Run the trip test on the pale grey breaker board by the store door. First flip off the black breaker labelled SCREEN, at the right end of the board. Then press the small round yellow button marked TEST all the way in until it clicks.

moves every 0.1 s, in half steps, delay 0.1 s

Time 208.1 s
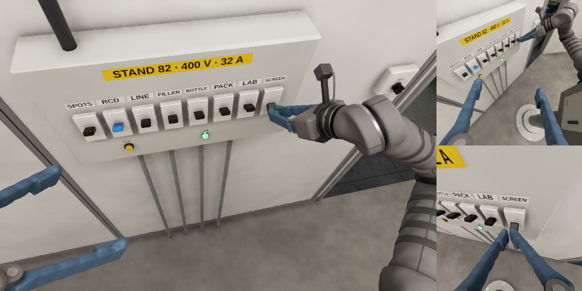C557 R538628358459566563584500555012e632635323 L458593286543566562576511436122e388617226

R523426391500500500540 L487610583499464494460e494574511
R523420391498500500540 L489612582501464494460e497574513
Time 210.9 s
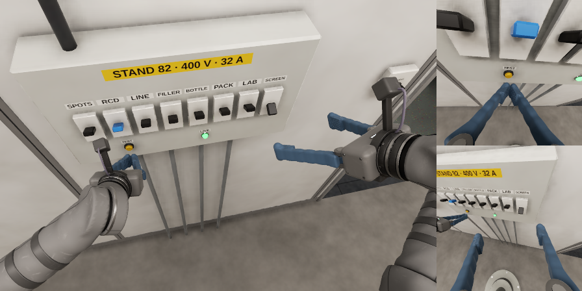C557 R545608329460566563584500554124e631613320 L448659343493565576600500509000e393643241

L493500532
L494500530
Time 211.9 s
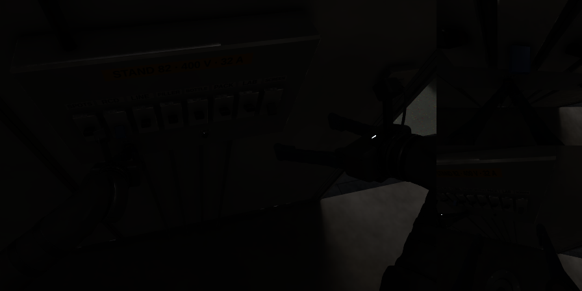C557 R545607329460566563584500554124e631613320 L448659348493565576600500509000e394641243

L519454410500500500540
L524438393500500500540
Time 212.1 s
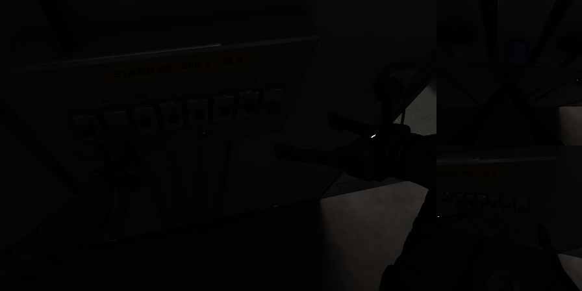C557 R545608329460566563584500554124e631613320 L449657343493564576600500509000e393640242

L523426389500500500540
L523420389500500500540
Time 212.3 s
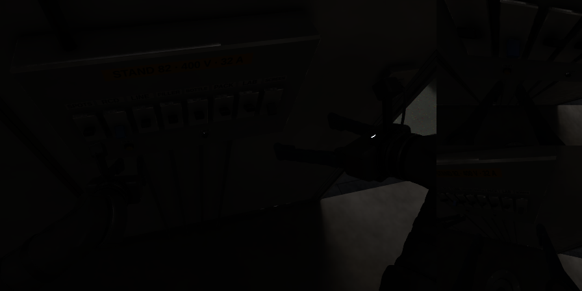C557 R545607329459566563584500554124e631613320 L451652334493564576600500509044e391637239

L524420393498500500540
L520432406498500500540
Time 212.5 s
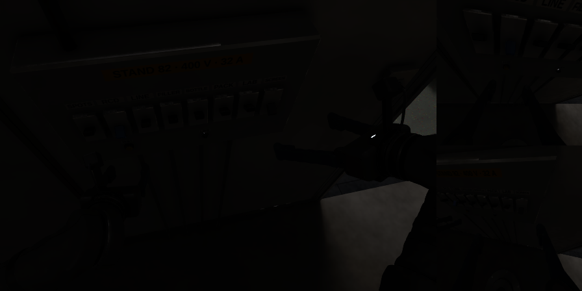C557 R544607329459566563584500554124e631613320 L452645326493564577600500509075e390632235

L516446425498500500538
L510466451
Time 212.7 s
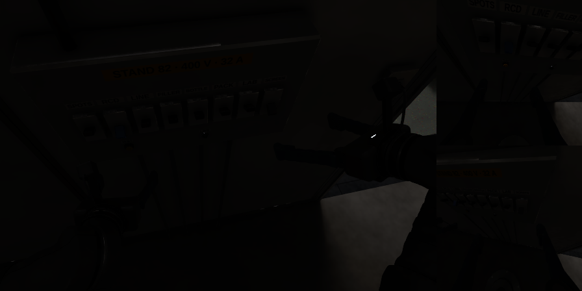C557 R545607329459566563584500554124e631613320 L454640318493564577600500509109e389627233

hold
hold
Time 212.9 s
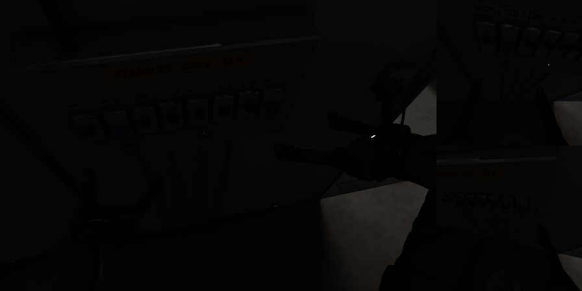C557 R544607329459566563584500554124e631613320 L455637314493564576600500509124e388624231

hold
hold
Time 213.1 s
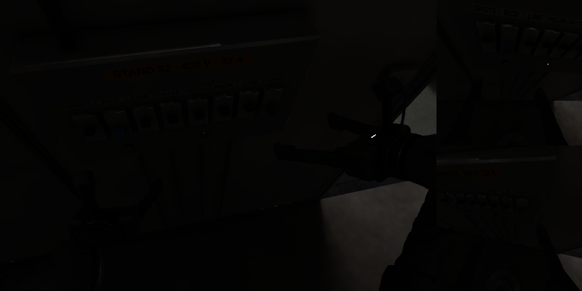C557 R545607329459566563584500554124e631613320 L455636314493564576600500509124e388623231

hold
hold
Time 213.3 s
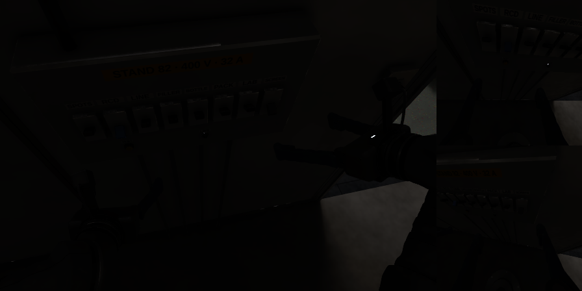C557 R545607329460566563584500554124e631613320 L455636314493564576600500509124e388623231

hold
hold
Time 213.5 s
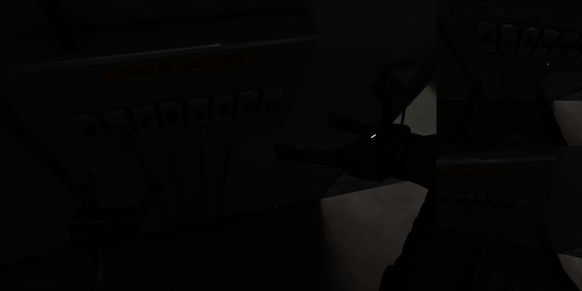C557 R545607329460566563584500554124e631613320 L455636314493564576600500509124e388623231

hold
hold
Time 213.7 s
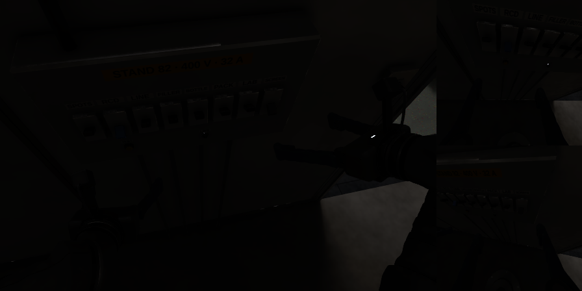C557 R545607329460566563584500554124e631613320 L455636314493564576600500509124e388623231

hold
hold
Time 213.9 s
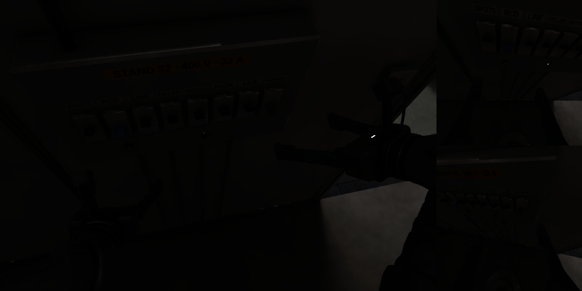C557 R545607329460566563584500554124e631613320 L455636314493564576600500509124e388623231

hold
hold
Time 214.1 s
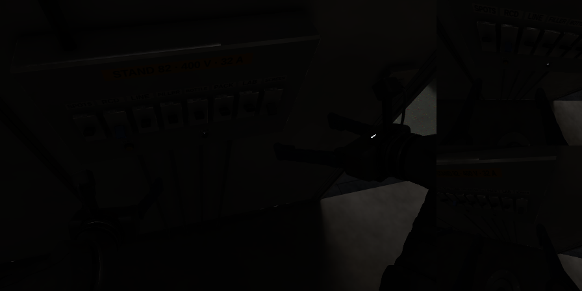C557 R545607329460566563584500554124e631613320 L455636314493564576600500509124e388623231

hold
hold
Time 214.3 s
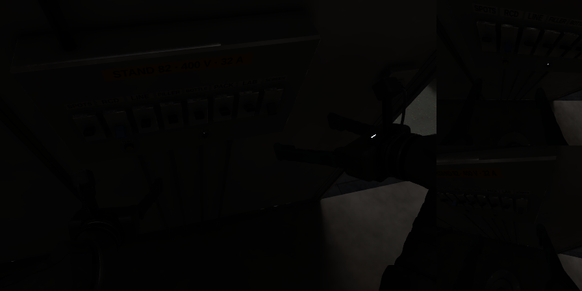C557 R545607329459566563584500554124e631613320 L455636314493564576600500509124e388623231

hold
hold
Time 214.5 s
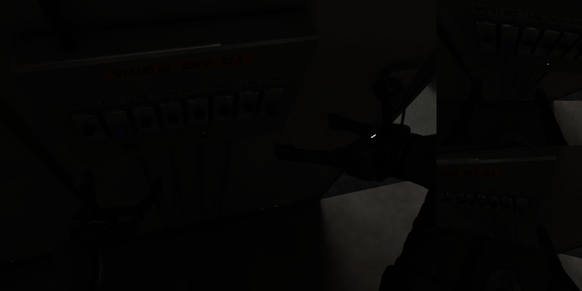C557 R545607329459566563584500554124e631613320 L455636314493564576600500509124e388623231

done
